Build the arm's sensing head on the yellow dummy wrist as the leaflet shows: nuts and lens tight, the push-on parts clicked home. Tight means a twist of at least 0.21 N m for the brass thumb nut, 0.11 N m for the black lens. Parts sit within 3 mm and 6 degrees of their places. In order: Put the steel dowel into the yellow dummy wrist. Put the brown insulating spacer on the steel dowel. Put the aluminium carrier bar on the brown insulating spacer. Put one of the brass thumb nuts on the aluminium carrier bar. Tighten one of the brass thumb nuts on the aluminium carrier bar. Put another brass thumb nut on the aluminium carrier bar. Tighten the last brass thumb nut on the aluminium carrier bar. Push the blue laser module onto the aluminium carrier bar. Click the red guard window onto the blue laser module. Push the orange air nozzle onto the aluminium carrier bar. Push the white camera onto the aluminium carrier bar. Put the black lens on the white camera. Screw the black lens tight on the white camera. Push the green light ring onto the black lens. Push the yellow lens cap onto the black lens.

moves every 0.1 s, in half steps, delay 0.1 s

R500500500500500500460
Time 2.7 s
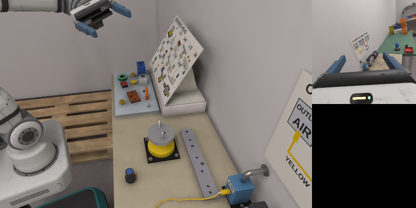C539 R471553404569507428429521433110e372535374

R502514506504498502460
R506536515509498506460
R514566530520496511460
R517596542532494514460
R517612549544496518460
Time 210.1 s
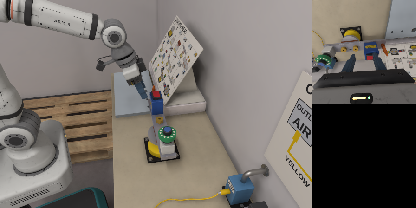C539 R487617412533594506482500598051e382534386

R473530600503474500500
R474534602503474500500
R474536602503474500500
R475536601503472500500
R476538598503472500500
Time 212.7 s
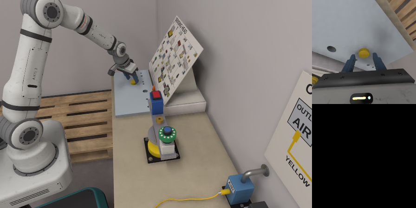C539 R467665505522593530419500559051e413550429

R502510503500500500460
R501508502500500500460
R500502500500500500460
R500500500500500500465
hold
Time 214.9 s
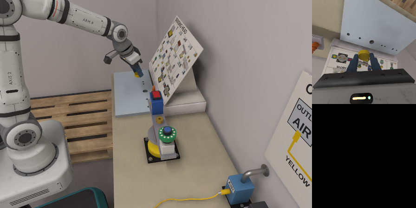C539 R480631467530593522442499582033e399537400

R528462402499526498500
R528464402500526500500
R528466402498526501500
R530468400497526500500
R529472399499526498500
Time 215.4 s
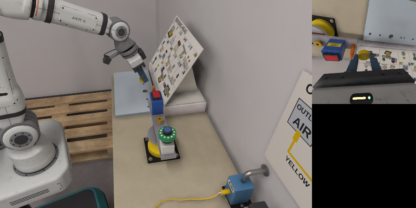C539 R488621440534593514463499593033e391535391

R528472397500526500500
R531474398498526501500
R531476398497524500500
R531478398499524498500
R529480396499524498500
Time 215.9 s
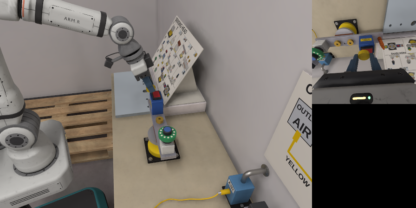C539 R496614412537593506486499599033e387534387

R529484396498522501500
R531488395498520501500
R531494395497518500500
R531500398499518498500
R528510404499516498500
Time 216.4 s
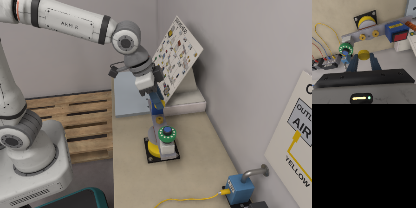C539 R504611384537593499505500600033e391534386

R524520417498512501500
R517526444498508501500
R510526473
R503516490499502498500
hold
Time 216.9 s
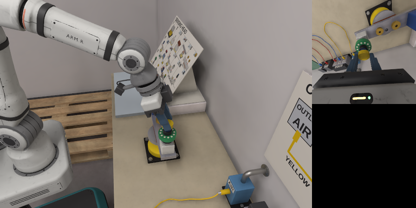C539 R508616369537593495513500599033e398535383

hold
hold
R500506503
R498512501
R500516500
R500516500
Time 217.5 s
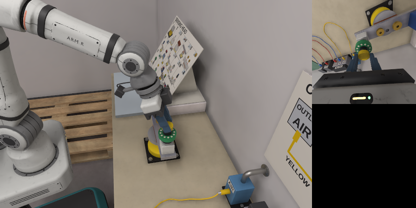C539 R508618369537593495513500599033e398536383

R500514500
R500508500
R500504500
hold
hold
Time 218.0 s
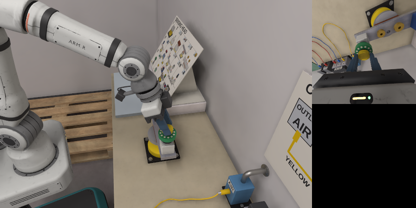C539 R508621369537593495513500599033e399536383

hold
R502506499
R502512499
R502514499
R502516499
hold
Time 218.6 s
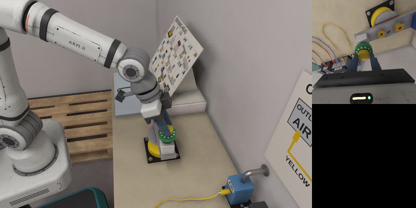C539 R508621369538592495513500599033e400536383

hold
R502510499
R500504500
R500500500
R500496500
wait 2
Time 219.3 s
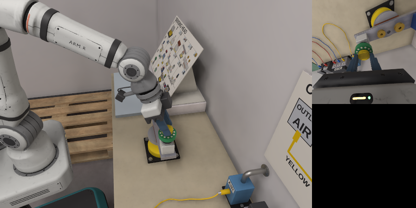C539 R508621369537593495513500599033e399536383

R500496500500500500513
hold
hold
hold
hold
hold
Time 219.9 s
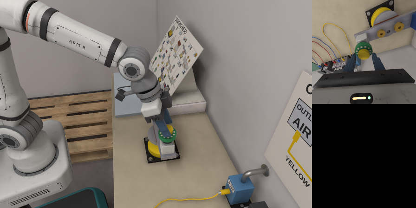C539 R508621369537593495513500599046e399536383

R496494501500500500529
R493484500
R487468502
R482452503
R475440503
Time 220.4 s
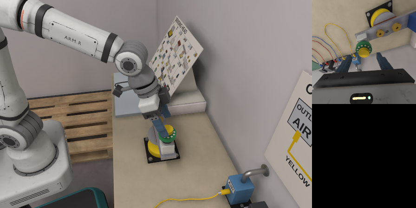C539 R506616369537593495513500599075e397535383

R471432504
R472432502
R476438505
R482454503
R487468502
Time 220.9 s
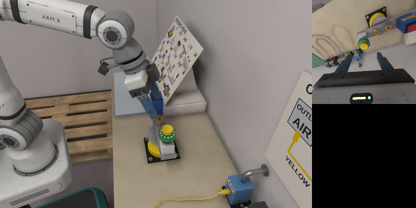C539 R499598370537593495513500599075e385534385

R493482500
hold
hold
hold
hold
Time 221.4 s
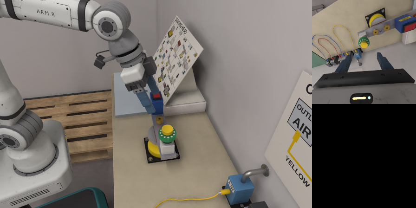C539 R498595370537593495513500599075e384534385

hold
hold
hold
hold
hold
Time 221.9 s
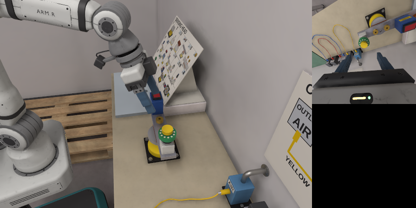C539 R498595370537593495513500599075e384534385

done
